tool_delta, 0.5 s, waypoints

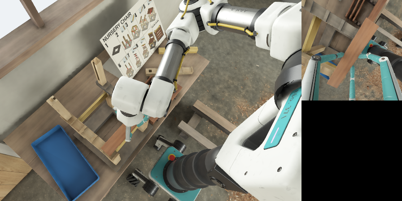R -19 731 205, 0 100 0, 79 0 -61, 49, tips 0 -36 199, 23 17 198, -23 16 198. Base. Camera 966, 7 92 40, 100 -8 0

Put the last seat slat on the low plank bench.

R627461484500500500484t500512497i496492498m505493498 B500500500
